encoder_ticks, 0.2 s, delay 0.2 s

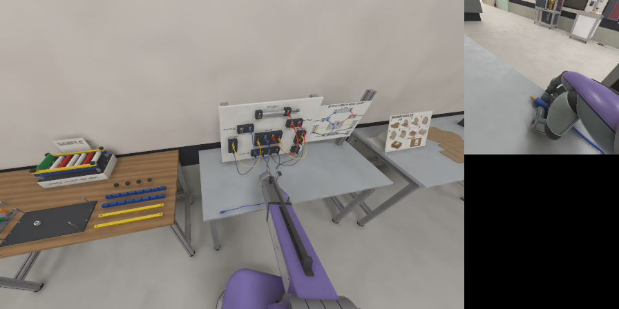R joints -11 66 177 -39 -90 166, 628 -41 -4, 31 -34 -89, -74 -68 0, 1, tips 18 32 103, 19 61 104, 6 36 87, -8 31 78, -18 32 70. Torso joints 696. Base. Camera 36 189 920, 70 15 -70, 21 -98 0
1928,2797,177,1606,1025,3934,1,18,32,103,19,61,104,6,36,87,-8,31,78,-18,32,70,696,0,0,2048

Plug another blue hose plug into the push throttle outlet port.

1928,2797,177,1606,1026,3934,0,18,42,99,20,51,98,7,34,83,-8,30,75,-17,31,67,696,0,0,2048
